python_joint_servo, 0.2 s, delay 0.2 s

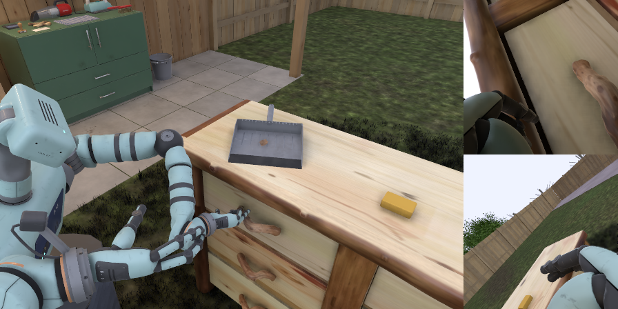R joints 35 93 37 126 -118 65 -71, 493 -257 1206, 51 86 -6, 85 -52 -5, 81, tips 13 -10 103, 18 89 104, 3 90 105. L joints 109 34 -100 98 86 -148 114, 626 132 827, 28 90 -34, -96 25 -14, 60, tips 13 11 103, 13 -88 104, 5 -36 62. Torso joints 99. Camera 553 -593 1556, 8 82 -57, 100 -10 0
right.servo_j([0.619, 1.615, 0.652, 2.203, -2.063, 1.133, -1.234])
right.gripper.move(0.081)
right.move_thumb(0.013, -0.010, 0.103)
right.move_index(0.018, 0.089, 0.104)
right.move_middle(0.003, 0.090, 0.105)
left.servo_j([1.903, 0.586, -1.740, 1.705, 1.493, -2.589, 1.982])
left.gripper.move(0.060)
left.move_thumb(0.013, 0.011, 0.103)
left.move_index(0.013, -0.088, 0.104)
left.move_middle(0.005, -0.036, 0.062)
torso.move(0.099)

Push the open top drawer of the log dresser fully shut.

finish()
